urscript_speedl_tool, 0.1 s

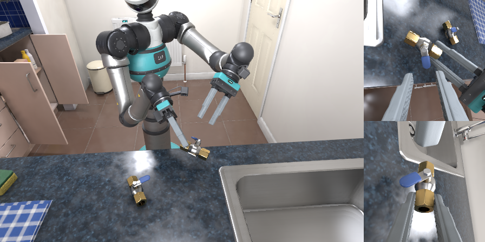R 3 448 472, 47 49 -74, -14 -78 -61, 26. L 71 404 542, -50 67 -55, -80 -60 -1, 34. Camera 523, -1 61 79, 100 2 0

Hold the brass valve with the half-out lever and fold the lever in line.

speedl(in_tool([-0.001, 0.001, 0.000, 0.04, 0.04, -0.01]), a=5) # right
rq_move(255) # right
speedl(in_tool([0.028, 0.010, 0.043, -0.06, -0.07, -0.23]), a=5) # left
rq_move(148) # left
